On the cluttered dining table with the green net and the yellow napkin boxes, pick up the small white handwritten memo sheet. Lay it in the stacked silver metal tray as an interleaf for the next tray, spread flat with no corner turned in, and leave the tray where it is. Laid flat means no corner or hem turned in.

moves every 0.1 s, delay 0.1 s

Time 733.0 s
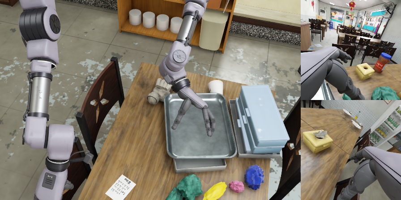C550 R441737348500600500471500404096t515488623i526605624m505606625r484606622l460602603e429643439 L541720405485564425404510528096t515512623i526395624m505394625r484394622l460398603e551648511

hold
B502497503
B508489510
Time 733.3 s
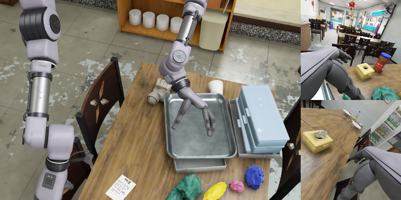C550 R441737348500600500471500404096t515488623i526605624m505606625r484606622l460602603e429643439 L541720405485564425404510528096t515512623i526395624m505394625r484394622l460398603e551648511

B517479519
B525469528
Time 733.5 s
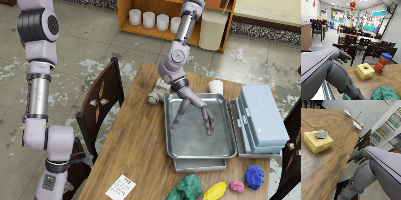C550 R441737347500600500473500404096t515488623i526605624m505606625r484606622l460602603e427643438 L539720405486564424404510526096t515512623i526395624m505394625r484394622l460398603e548648511

B532460537
B537454542
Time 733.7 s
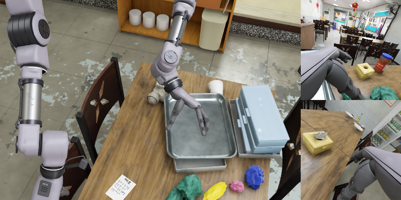C550 R439737342500600500477500403096t515488623i526605624m505606625r484606622l460602603e422643433 L534720405489564424403510522096t515512623i526395624m505394625r484394622l460398603e540648511

B539452545
B539453545
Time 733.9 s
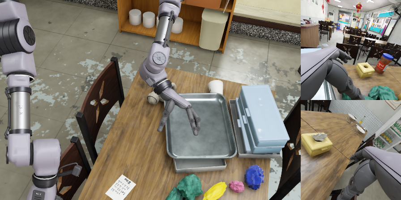C550 R436737335500600500483500401096t515488623i526605624m505606625r484606622l460602603e414643425 L527720404494564423402510515096t515512623i526395624m505394625r484394622l460398603e527648511

B538454544
B534458539
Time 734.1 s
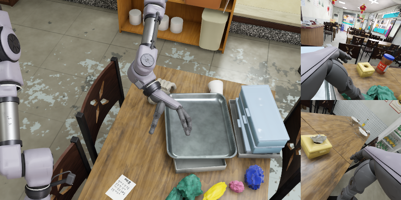C550 R434737327500600500490500400096t515488623i526605624m505606625r484606622l460602603e406643416 L520720402500564423401510508096t515512623i526395624m505394625r484394622l460398603e512648509

B529464534
B522472526
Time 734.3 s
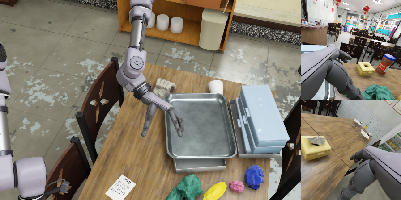C550 R433737322500600500495500400096t515488623i526605624m505606625r484606622l460602603e399643407 L516720401503564423401510504096t515512623i526395624m505394625r484394622l460398603e500648507

B514482516
B506493506
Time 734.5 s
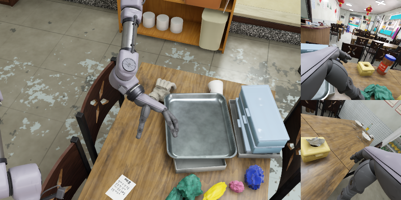C550 R432736317500600500500500400096t515488623i526605624m505606625r484606622l460602603e395643401 L511720400507564423400510499096t515512623i526395624m505394625r484394622l460398603e491648505

hold
hold
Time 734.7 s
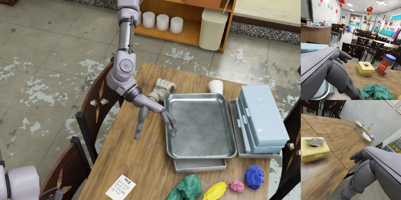C550 R432736316500600500500500400096t515488623i526605624m505606625r484606622l460602603e394643399 L510720399508564423400510498096t515512623i526395624m505394625r484394622l460398603e489648504

hold
hold
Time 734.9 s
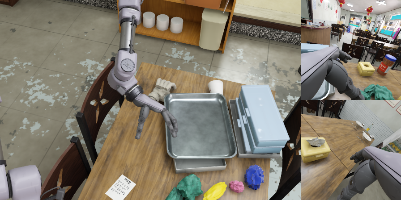C550 R433737316500600500500500400096t515488623i526605624m505606625r484606622l460602603e394643399 L511720400508564424401510498096t515512623i526395624m505394625r484394622l460398603e489648504

hold
hold
R500505500e500505500 L500505500e500505500
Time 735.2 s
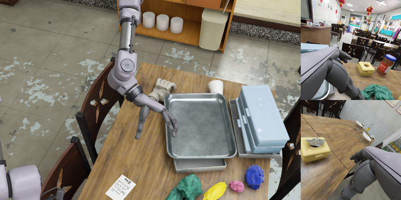C550 R433737316500600500500500400096t515488623i526605624m505606625r484606622l460602603e394643399 L511720400507564424400510499096t515512623i526395624m505394625r484394622l460398603e489648504

R500513500e500513500 L500513500e500513500
R500521500e500516496 L500521500e499520499
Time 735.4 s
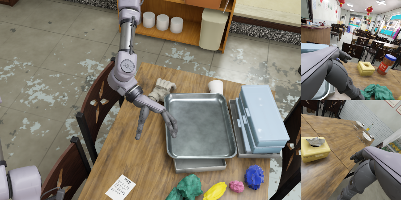C550 R433738316500600500500500400096t515488623i526605624m505606625r484606622l460602603e394644399 L511722399507564424400510499096t515512623i526395624m505394625r484394622l460398603e489649504

R500525500e500508485 L500524500e499522499
R500525499e500502480 L500525500e498522498
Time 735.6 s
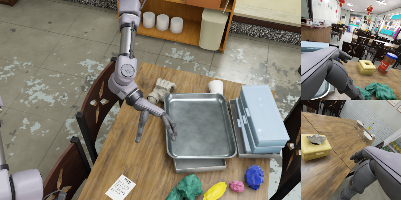C550 R433743317500600500500500400096t515488623i526605624m505606625r484606622l460602603e394648398 L511727400507564424400510499096t515512623i526395624m505394625r484394622l460398603e489653504

R500522499e500510489 L500523500e499522499
R500519500e500526505 L500519500e500520501
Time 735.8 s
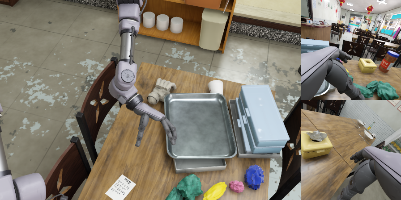C550 R432749316500600500500500400096t515488623i526605624m505606625r484606622l460602603e394648394 L511732399507564423400510498096t515512623i526395624m505394625r484394622l460398603e489658503

R501514501e500541523 L500513500e502518503
R500506500e500528518
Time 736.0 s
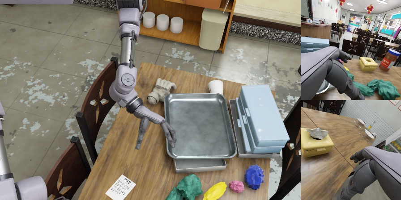C550 R433753316500600500500500400096t515488623i526605624m505606625r484606622l460602603e394653394 L511736399507564423400510498096t515512623i526395624m505394625r484394622l460398603e489662503

hold
hold
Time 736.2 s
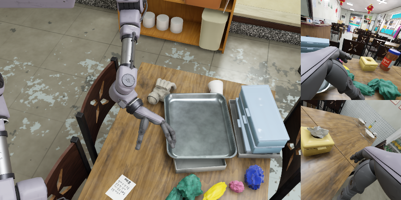C550 R433753316500600500500500400096t515488623i526605624m505606625r484606622l460602603e394661399 L511737400507564424400510498096t515512623i526395624m505394625r484394622l460398603e489665504

hold
hold
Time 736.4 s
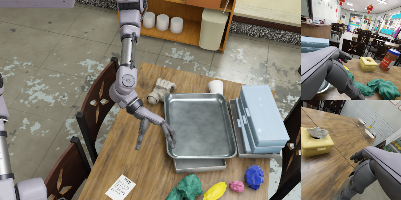C550 R433753316500600500500500400096t515488623i526605624m505606625r484606622l460602603e394660399 L511737399507564423400510499096t515512623i526395624m505394625r484394622l460398603e489665504

L487502494501503496500r500502500l500501501
L475503488502507492500t500495501i500503501m500502500
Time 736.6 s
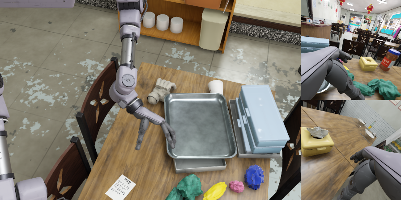C550 R433753316500600500500500400096t515488623i526605624m505606625r484606622l460602603e394660399 L511737399507564424400510499096t515512623i526395624m505394625r484394622l460398603e489665504

L472505488502511490500t500499500i500501500m500501500r500501500
L479505490502514489500t500494502i500504501m500503500
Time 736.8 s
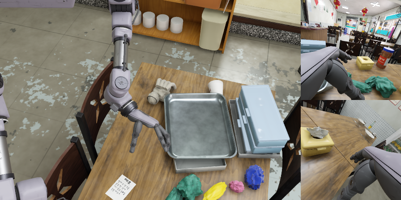C550 R432753316500600500500500400096t515488623i526605624m505606625r484606622l460602603e394660399 L504738396507565424402517506096t515510624i526396625m505395625r484395622l461399604e482666503

L484506493503515488500t500502500i500499500m500501500
L486506493503515488500i500499500
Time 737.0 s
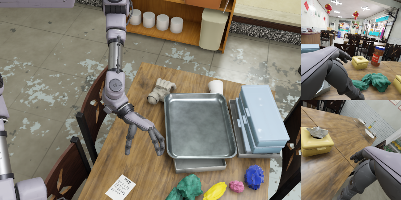C550 R433753316500600500500500400096t515488623i526605624m505606625r484606622l460602603e394660399 L500739394504566425405526517096t515508624i526397625m505396625r484395622l461399604e477667502

L487507493502515489500
L488507494501516490500
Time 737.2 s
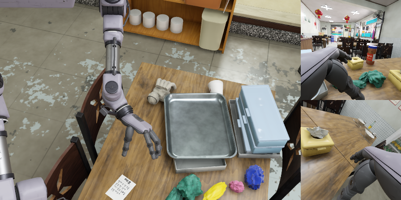C550 R433753316500600500500500400096t515488623i526605624m505606625r484606622l460602603e394660399 L498740393503567426409532526096t515510624i526396625m505396625r484395622l461399604e474667501

L488508494501517491500r500501500
L488509494502517491500
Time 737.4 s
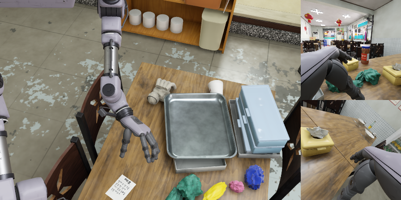C550 R433753316500600500500500400096t515488623i526605624m505606625r484606622l460602603e394660399 L495741392499568426415538536096t515511623i526396625m505396625r484395622l461399604e472668500

L489509494501516492500
L490510494500516492500
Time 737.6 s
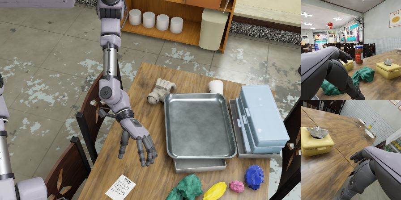C550 R433753316500600500500500400096t515488623i526605624m505606625r484606622l460602603e394660399 L491744390493569428426544550096t515511623i526396625m505396625r484396622l461399604e472669499

L491510495500516493500
L492509495500515493500
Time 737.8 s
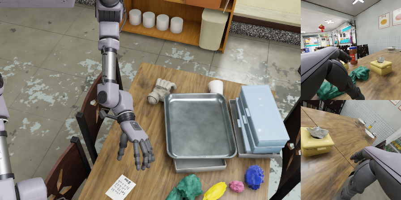C550 R433753316500600500500500400096t515488623i526605624m505606625r484606622l460602603e394660399 L490746389489570429432547557096t515511623i526396625m505396625r484396622l461399604e471670497

L492511495499516492500
L491512495498517491500
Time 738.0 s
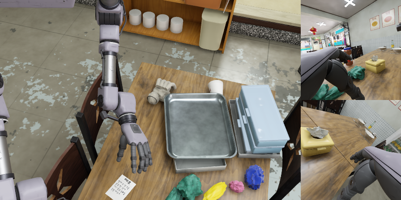C550 R433753316500600500500500400096t515488623i526605624m505606625r484606622l460602603e394660399 L487749388484571431444551566096t515511623i526396625m505396625r484396622l461399604e471671494

L491512495497517491500
L491513496497517491500
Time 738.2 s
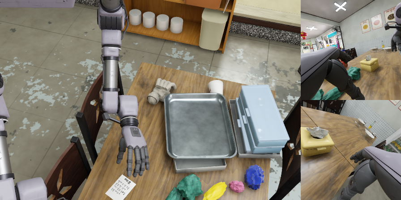C550 R433753316500600500500500400096t515488623i526605624m505606625r484606622l460602603e394660399 L485751387480571432457556571096t515511623i526396625m505396625r484396622l461399604e473673491

L491514496497516490500
L492513496497516489500
